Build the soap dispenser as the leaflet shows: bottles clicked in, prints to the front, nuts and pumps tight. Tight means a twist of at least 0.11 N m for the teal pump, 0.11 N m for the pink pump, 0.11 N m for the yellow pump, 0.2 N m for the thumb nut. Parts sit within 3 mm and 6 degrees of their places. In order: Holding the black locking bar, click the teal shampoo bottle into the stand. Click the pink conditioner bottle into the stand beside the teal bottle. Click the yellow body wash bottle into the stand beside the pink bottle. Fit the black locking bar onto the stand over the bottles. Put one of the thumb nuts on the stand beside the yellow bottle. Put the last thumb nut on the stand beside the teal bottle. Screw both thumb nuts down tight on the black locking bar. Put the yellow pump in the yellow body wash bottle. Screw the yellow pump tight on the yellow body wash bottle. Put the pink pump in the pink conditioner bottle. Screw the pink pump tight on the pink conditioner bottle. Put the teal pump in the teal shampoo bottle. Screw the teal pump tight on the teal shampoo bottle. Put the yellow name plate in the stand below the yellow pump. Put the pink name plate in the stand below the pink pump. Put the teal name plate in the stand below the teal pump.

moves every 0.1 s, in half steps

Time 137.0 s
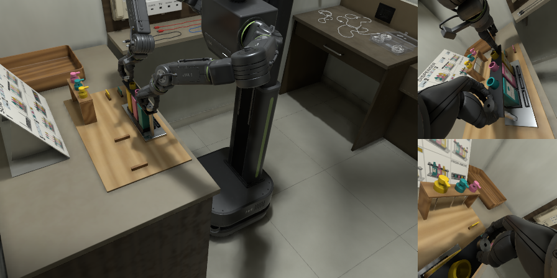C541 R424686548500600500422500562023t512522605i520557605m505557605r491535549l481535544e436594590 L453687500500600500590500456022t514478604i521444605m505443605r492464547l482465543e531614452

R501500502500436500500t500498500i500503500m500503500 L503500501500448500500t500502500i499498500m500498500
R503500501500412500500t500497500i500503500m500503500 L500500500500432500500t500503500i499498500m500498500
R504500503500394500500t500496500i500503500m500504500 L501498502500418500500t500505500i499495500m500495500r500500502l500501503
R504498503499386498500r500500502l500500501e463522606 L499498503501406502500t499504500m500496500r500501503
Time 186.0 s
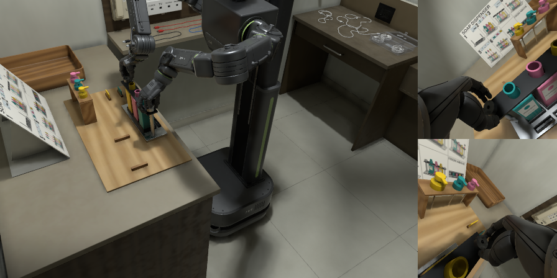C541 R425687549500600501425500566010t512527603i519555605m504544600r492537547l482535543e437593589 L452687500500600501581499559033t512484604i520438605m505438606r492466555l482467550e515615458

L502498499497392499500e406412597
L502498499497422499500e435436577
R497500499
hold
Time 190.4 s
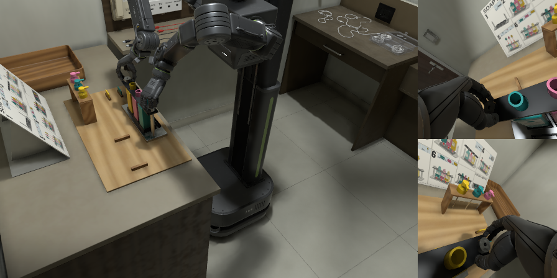C541 R424687548500600500407500536037t513515604i520564606m506564605r492533555l482533550e436591593 L453687500501600500559500581021t513481604i520447605m505447605r492466555l482467550e505596474

L503498501500550500500t501482495i499509497m500508497r500500497
L501498502500544500500t500481494m500509496l501499498e535524457
L501498502501536502500t499479494i498512496m500510496r500500498e534532455
L502498504501532502500t498477492i498513495m500510495r500500498l500500498e532540456
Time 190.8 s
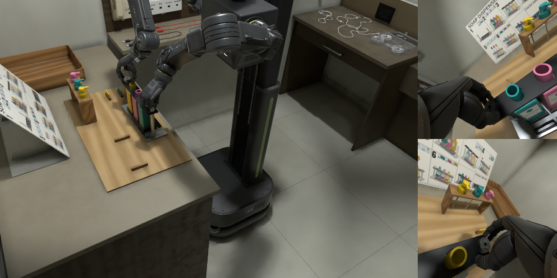C541 R424687548500600500407500536037t513515604i520564606m506564605r492533555l482533550e436591593 L453687500501600500578500562018t516479604i520447605m505448605r492466552l482466547e511599467

L502498504501532502500t497475491i497514495m500511495r500500498l500500498e532540461
L502498504500532500500r500500498e533540462
L500498504500532500500t495475491r500500498l500500498e532540465
L500498504500532500500t494476491r500500498
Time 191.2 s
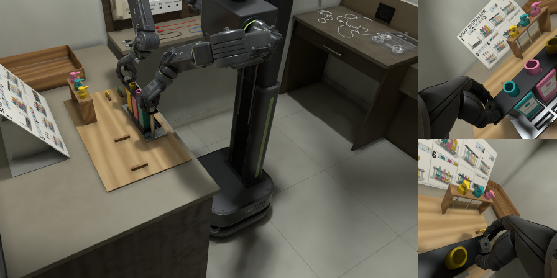C541 R424687548500600500407500536037t513515604i520564606m506564605r492533555l482533550e436591593 L453687500500600500590500544017t518478604i519448605m505448605r492466550l482466545e517606460

L502498504500526500500
L503498501t493475490r500499498l500499499
hold
hold
Lt491476490i499512495m499512494r500499499l500499499
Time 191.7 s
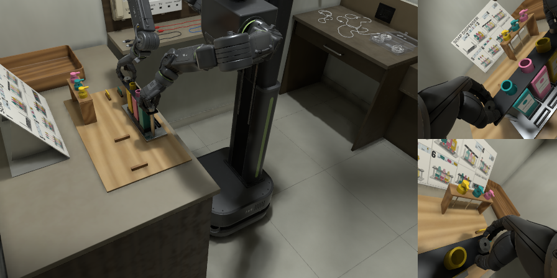C541 R424687548500600500407500536037t513515604i520564606m506564605r492533555l482533550e436591593 L453687500500600500593500536016t518477604i519448605m505448605r492465547l482465543e520607458

hold
L503498501500502500500
L503498501500510500500
L503498501500520500500t490476490i499511496r499499500
L502498499500526500500e524516484
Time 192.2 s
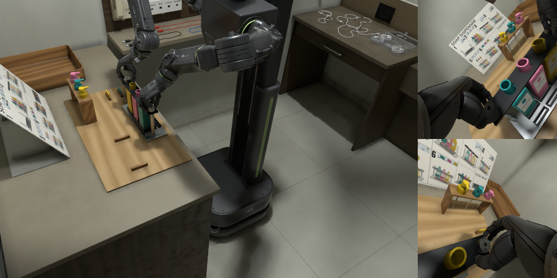C541 R424687548500600500407500536037t513515604i520564606m506564605r492533555l482533550e436591593 L453687500500600500595500530016t517477604i520449604m505448605r492465547l482465543e520607458

L502498499500530500500e528526480
L504498498500530500500
L504498498500530500500t488476490i498510496
L504498498501530502500
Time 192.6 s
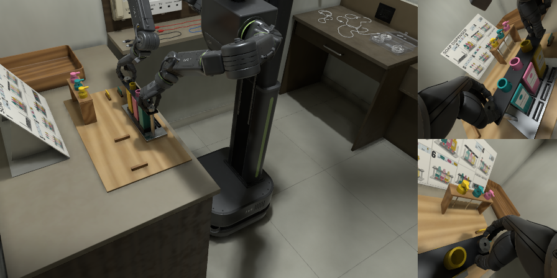C541 R424687548500600500407500536037t513515604i520564606m506564605r492533555l482533550e436591593 L453687501500600500599500514016t517477604i521449605m504448605r491464547l482465543e525611455

L502498499501530502500
L503498496500522500500e513508494
L503498496
hold
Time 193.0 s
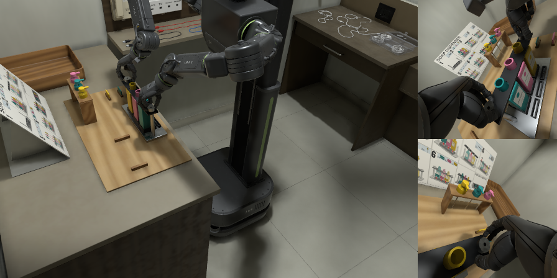C541 R424687548500600500407500536037t513515604i520564606m506564605r492533555l482533550e436591593 L453687501500600500600500502015t518476604i521450604m504448605r491464547l482465543e527611454

hold
Li498508497m501514493
hold
L503498496500504500500
L503498496500512500500m500512494
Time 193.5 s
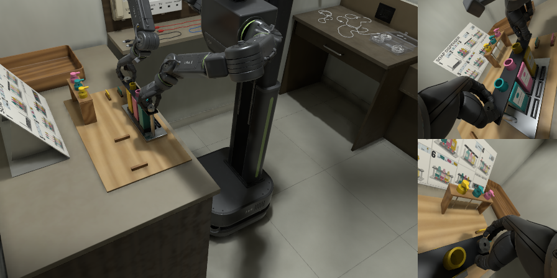C541 R424687548500600500407500536037t513515604i520564606m506564605r492533555l482533550e436591593 L453687501500600500600500502015t517476604i520450604m506446605r491464547l482465543e527612454

L502498495498516501500i498507498m498514494
L501498493498520501500
L502498490500516500500t488479491i499504499e511504495
L502498490500510500500m499516493
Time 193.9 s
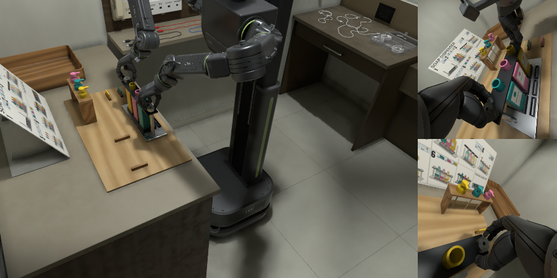C541 R424687549500600500407500536037t513515604i520564606m506564605r492533555l482533550e436591593 L453687501500600500600500491013t516475603i520452604m505446605r491464547l482465543e528612453

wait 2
L503500492
hold
L504500498500500500500
hold
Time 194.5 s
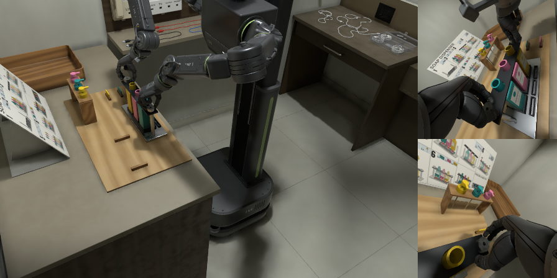C541 R424687548500600500407500536037t513515604i520564606m506564605r492533555l482533550e436591593 L453687502500600500600500490013t516475603i520452604m505446605r491464547l482465543e529612453

hold
hold
L500498491t493483493i500503499m500514493
L501498488500498500500t495493498i500501500m500506498
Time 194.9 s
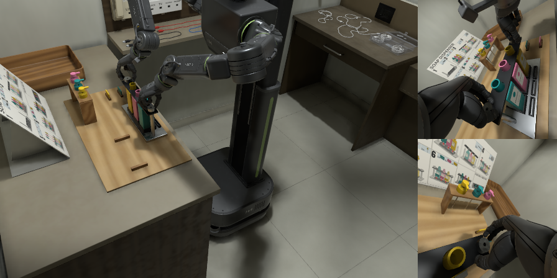C541 R424687548500600500407500536037t513515604i520564606m506564605r492533555l482533550e436591593 L453687502500600500600500490013t516475603i520452604m505446605r491464547l482465543e529613453

L501498488500496500500t500501500i500499500m500499500
Lt499501500
L501500493499496498500t498501500i500498500m500498500
L502500495499496498500t497501500i500498500m500498500
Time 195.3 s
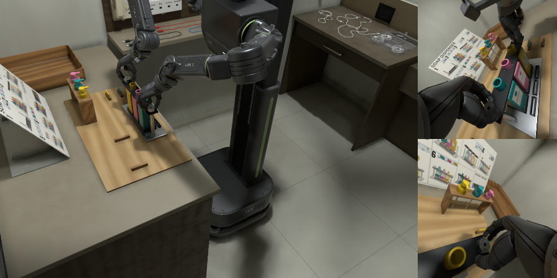C541 R424687548500600500407500536037t513515604i520564606m506564605r492533555l482533550e436591593 L453687501500600500600500492018t519477604i520449604m505444605r491464547l482465543e529613453

L503500496500494500500t496504500i499496500m500496500
L503500496500494500500t494509500i500489500m500492500r500501504l500500502
L501500497500488500500t493509500i499487500r500501503l500501503
L503498501500484500500t496506500i499488500r500502506l501502505
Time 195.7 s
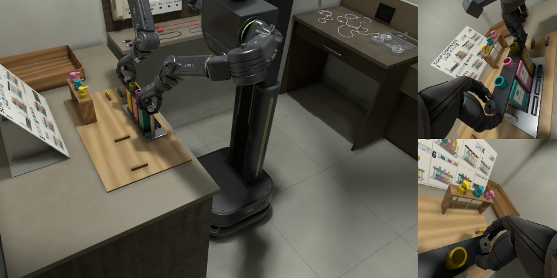C541 R424687548500600500407500536037t513515604i520564606m506564605r492533555l482533550e436591593 L453687500500600500600500497036t513486604i520437605m505437606r491465550l481465545e529613453

L502498504500486500500t499501501i500496501m500499500l500501503
L502498504i500501501r500500503
Lt500498500r500500502l500500501
Ll500500501
Lr500500502
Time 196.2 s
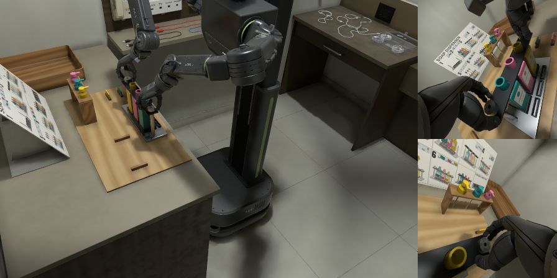C541 R424687548500600500407500536037t513515604i520564606m506564605r492533555l482533550e436591593 L453687500500600500600500502036t512485604i520437606m505436606r491466555l481466548e528613453

Ll500500501
hold
Ll501500501
L502498504
hold
Ll500501501
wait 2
R501494502500492500500t500494500i500506500m500506500 L505484497500498500500
R501488502500482500500t500488500i500511500m500511500 L511470490504496500500
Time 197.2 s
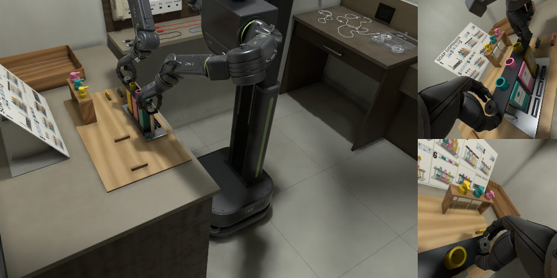C541 R424687548500600501406500533042t512512604i520567606m506567605r492533555l482533550e436591593 L454686500500600500600500502036t512485604i520437606m505437606r491466556l482467550e528613453

R500480500500468500500t500488500i500512500m500512500 L521456475512490501500
R497474499498454501500 L533450458521484501500
R491468495498442501500e491490562 L547446436530478503500
R482464491500434500500e475512584 L558446420538472506500
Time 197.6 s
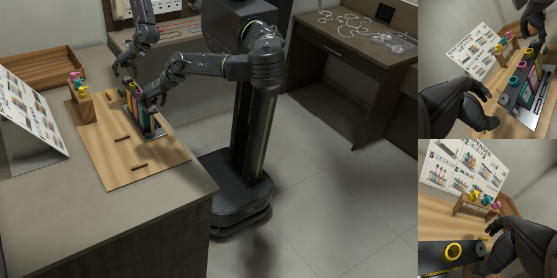C541 R423683547500600500401500511061t512503604i520576606m506577605r492533555l482533550e436588600 L458678494499599511599500510036t512485604i520437606m505437606r491466556l482467550e542612450

R472466482500430500500e463540599 L566448410544468508500e659550490
R458468476500428500500e457562602 L570452405544466510500
R438474467498428501500e459576592 L572454404543466511500
R419478459498430501500e464582574 L573456406542468514500
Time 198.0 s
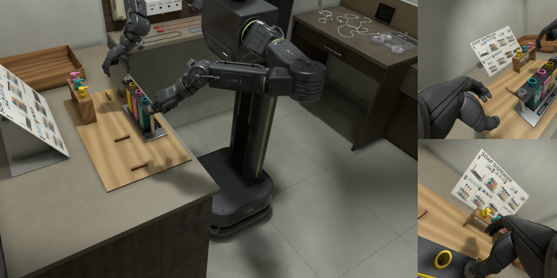C541 R415677542501600501407501464062t512502604i520577606m506577605r492533555l482533550e430597617 L471668476487592538595501532036t512485604i520437606m505437606r491466556l482467550e569622449

R407484453498432501500e472574544 L568458413540470514500
R402488451498434501500 L562464420535472514500
R406492451498436501500 L551470434530476512500
R414494454498440501500 L542476447523482511500
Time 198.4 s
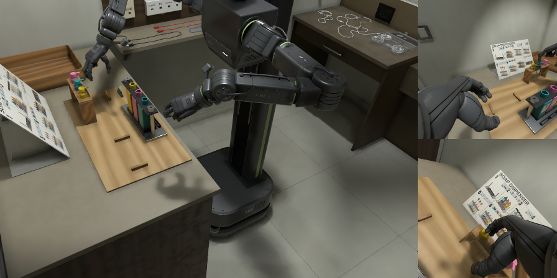C541 R399675534501600502428502430062t512502604i520577606m506577605r492533555l482533550e426607621 L480662463472580553588500547036t512485604i520437606m505437606r491466556l482467550e587632455

R426496460496442500500 L531484463517486508500
R435500464496442500500 L521488475510490507500
R446506470496442500500
R455512475496440502500 L505496497503498501500
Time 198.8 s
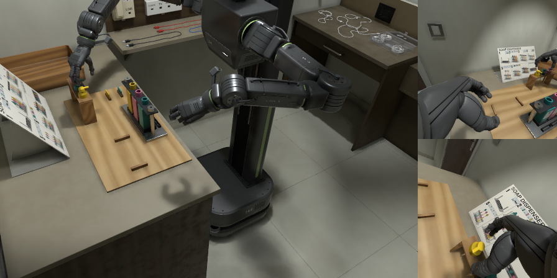C541 R389675528501600501452501412062t512502604i520577606m506577605r492533555l482533550e424614617 L483660459466576556586500552036t512485604i520437606m505437606r491466556l482467550e592635458

R470518483496440502500
R482522491498442501500
R492522497498448501500
R498520501498456501500
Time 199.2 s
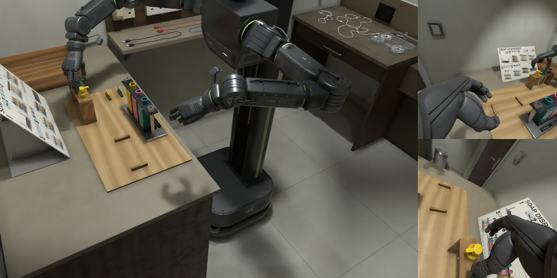C541 R384679525501600500488500401062t512502604i520577606m506577605r492533555l482533550e422625613 L483660458466576556585500552036t512485604i520437606m505437606r491466556l482467550e592635459

R501514502498468501500
R503510501500480500500
R502504504500490500500
hold
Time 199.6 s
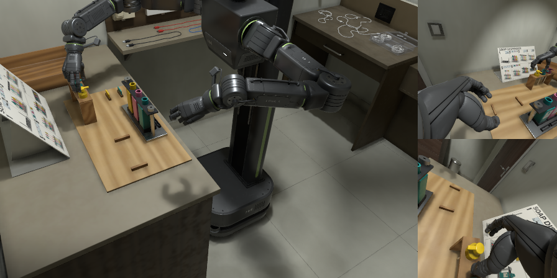C541 R384681525500600500500500400062t512502604i520577606m506577605r492533555l482533550e422629611 L483660458466576556586500552036t512485604i520437606m505437606r491466556l482467550e592635459

R502500504
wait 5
R502498504
Re500494496
hold
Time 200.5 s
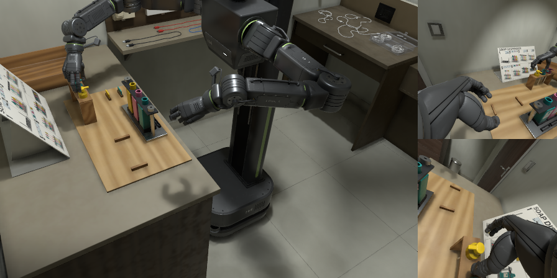C541 R384681525500600500500500400062t512502604i520577606m506577605r492533555l482533550e422629611 L483660458466576556586500552036t512485604i520437606m505437606r491466556l482467550e592635458

hold
hold
hold
R501512502t500507500i500496500m500495500
R501524502
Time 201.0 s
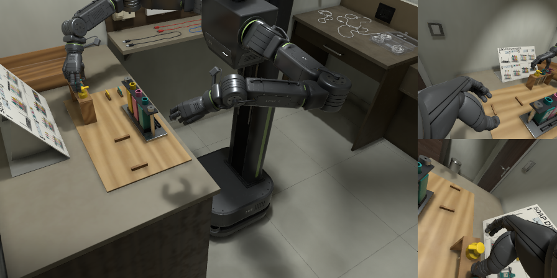C541 R384682525500600500500500400061t512503604i520576606m506576605r492533555l482533550e422628611 L483660458466576556586500552036t512485604i520437606m505437606r491466556l482467550e592635458

R501536502i500496500m500495500
R502540504t500505500i500496500m500495500
R502538504t500505500i500496500m500495500
R502532504t500505500i500496500m500495500
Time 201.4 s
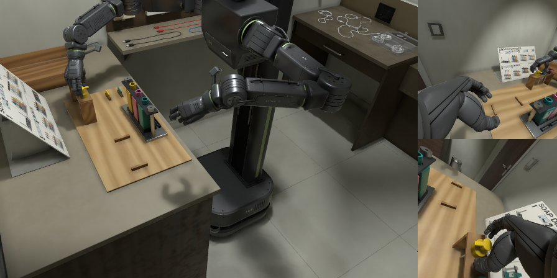C541 R384688525500600500500500400047t513510604i520571606m506570605r492533555l482533550e422632610 L483660458466576556586500552036t512485604i520437606m505437606r491466556l482467550e592635458

R501520502t500504500i500496500m500495500
Rt500504500i500496500m500495500
Ri500495500m500495500
Rt500504500i500495500m500495500
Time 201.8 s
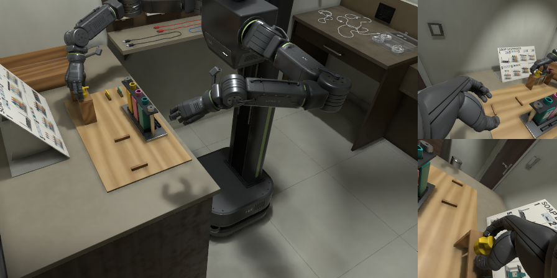C541 R384691525500600500500500400037t513515604i520566606m506564605r492533555l482533550e422633610 L483660458466576556586500552036t512485604i520437606m505437606r491466556l482467550e592635458

Ri500494500m500495500
Rt500503500i500494500m500495500
Rt500503500i500494500m500495500
Rt500499500i500494500m499500500
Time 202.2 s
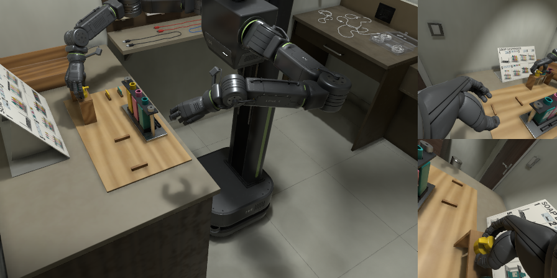C541 R384691525500600500500500400030t513517604i520560606m506559605r492533555l482533550e422633610 L483660458466576556586500552036t512485604i520437606m505437606r491466556l482467550e592635458

Rt499500500i500498500m500499500
Rt501510499i500496499m500496499l500500499
R502500504t502520495i499493497m500491497r500500498l500500498
Rt503522494i499491497m500491497
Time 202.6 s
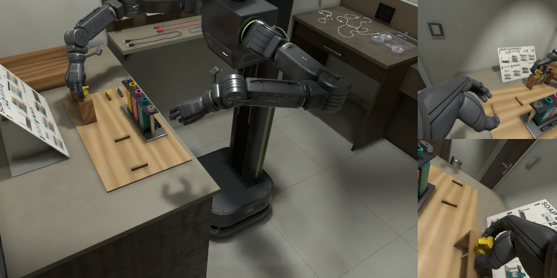C541 R384691525500600500500500400027t512518605i520558606m505558605r492533555l482533549e422633610 L483660458466576556586500552036t512485604i520437606m505437606r491466556l482467550e592635458

R502490504t502522494i499489497m499489496r500500497l501500498
R501470502i499488497l501500498
R501440502i498487497r500500498
R501410502t501517496i498490498m500492497r500500498l500500498e502450504
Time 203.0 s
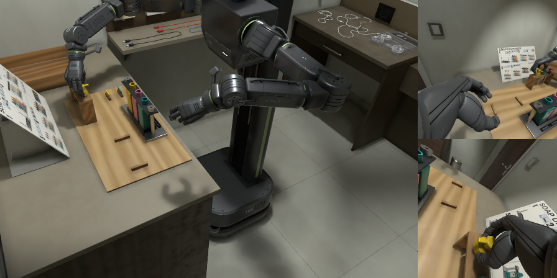C541 R384687525500600500500500400026t513519604i520557605m505557605r492533552l483533547e422632610 L483660458466576556586500552036t512485604i520437606m505437606r491466556l482467550e592635458

R502388504r500500498l500500498
R504380503r500500498
R511388506r500500498l500500498
R524404509500498500500
